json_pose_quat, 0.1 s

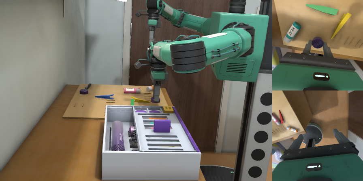R 459 -253 242, 0 0 -100, 0 -100 0, 110. L 392 233 55, 0 0 -100, 19 -98 0, 41. Base. Camera 338 1508 448, 11 -95 -28, -99 -12 5
{"right": {"position": [0.459, -0.253, 0.242], "rotation": [0.000, 1.000, 0.000, 0.002], "gripper": 0.110}, "left": {"position": [0.392, 0.233, 0.055], "rotation": [0.002, -0.996, -0.094, -0.001], "gripper": 0.041}, "base": [0.000, 0.000, 0.000]}

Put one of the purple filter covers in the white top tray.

{"right": {"position": [0.458, -0.253, 0.242]}, "left": {"position": [0.399, 0.279, 0.081], "rotation": [-0.011, -0.995, -0.099, -0.001], "gripper": 0.037}}
